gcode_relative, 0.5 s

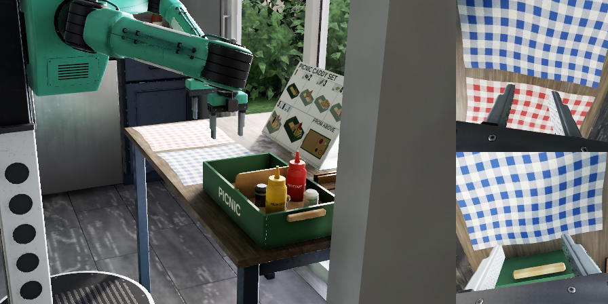R 464 -256 130, 0 1 -100, 100 -10 0, 76. L 489 -31 128, -1 1 -100, -99 10 1, 45. Base. Camera -270 -1671 630, 44 84 -33, 89 -46 1

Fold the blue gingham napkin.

T1 G91 G1 X0.3 Y-14.6 Z-82.8 A0.1 B0.1 C0.5 S44.5
T2 G91 G1 X-2.2 Y-14.8 Z-82.5 A-0.2 B-0.4 C0.5 S45.1
